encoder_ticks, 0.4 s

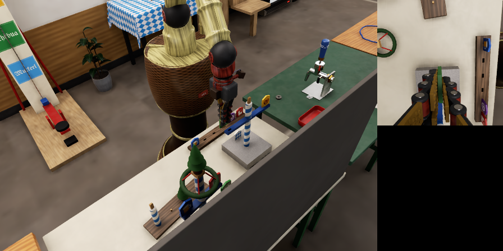R joints 16 14 30 94 0 43 69, 559 -152 280, -1 0 -100, -100 -8 1, 5. Torso joints 277. Base. Camera 1168 -638 1012, -63 34 -69, 56 82 -10
2232,2209,2384,3117,2047,2536,2838,5,277,0,0,2048

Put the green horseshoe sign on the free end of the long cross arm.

2228,2209,2385,3117,2048,2534,2842,0,277,0,0,2048
